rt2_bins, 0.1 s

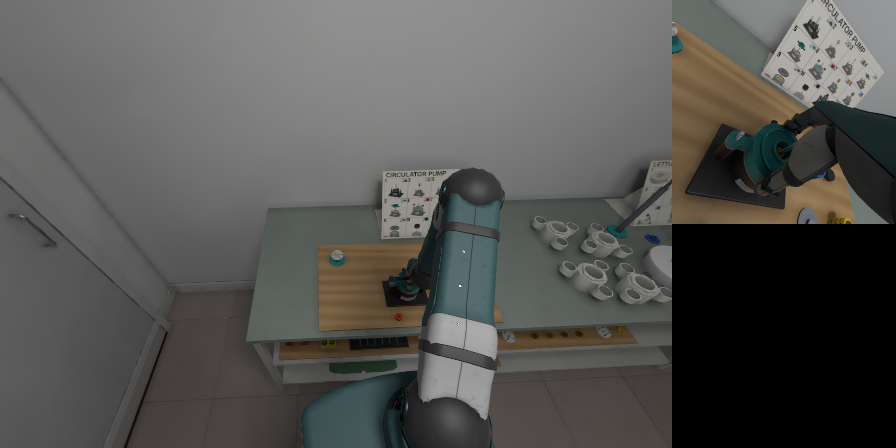R 506 -201 859, 0 0 -100, 90 -44 0, 78, tips 15 1 126, 23 96 127, 6 92 125. Camera 18 158 1739, 67 -12 -73, -18 -98 0

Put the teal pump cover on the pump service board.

0 128 128 128 128 128 128 87 128 128 128 128 128 128 128 128 128
